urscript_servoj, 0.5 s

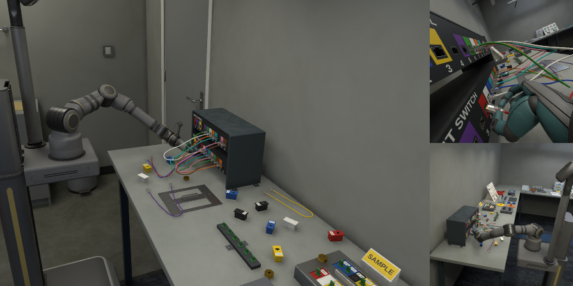R joints 137 -74 129 87 132 -31 25, 633 -109 73, 86 -32 -39, -36 -93 -1, 1, tips 15 30 90, 16 50 92, 5 38 53. Torso joints 586. Base. Camera -11 -1476 706, 44 82 -36, 89 -45 5
servoj([2.3864, -1.2975, 2.2459, 1.5120, 2.3120, -0.5426, 0.4411])
rq_move(253)
set_thumb([0.015, 0.030, 0.090])
set_index([0.016, 0.050, 0.092])
set_middle([0.005, 0.038, 0.053])
set_torso([0.586])
set_base([0.000, 0.000, 0.0000])

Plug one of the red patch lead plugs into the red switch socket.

servoj([2.6129, -1.0449, 2.4786, 1.4066, 2.5131, -0.6897, -0.2850])
rq_move(255)
set_thumb([0.016, 0.045, 0.081])
set_index([0.018, 0.034, 0.082])
